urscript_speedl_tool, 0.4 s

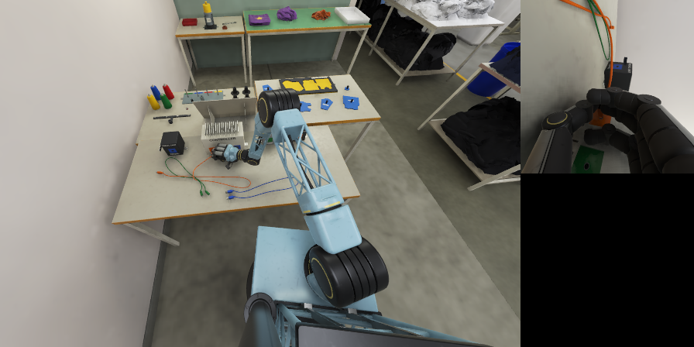R -296 866 696, -94 21 26, -21 -98 4, 2, tips 0 -26 180, 30 -18 147, 0 -1 168, -30 -22 139. Base. Camera 931, 0 85 53, 100 0 0

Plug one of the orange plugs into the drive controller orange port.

speedl(in_tool([-0.016, 0.003, 0.008, 0.00, 0.00, 0.00]), a=5)
rq_move(255)
set_thumb([0.000, 0.000, 0.000])
set_index([0.000, 0.000, 0.000])
set_middle([0.000, 0.000, 0.000])
set_ring([0.000, 0.000, 0.000])
set_base([0.000, 0.000, 0.000])
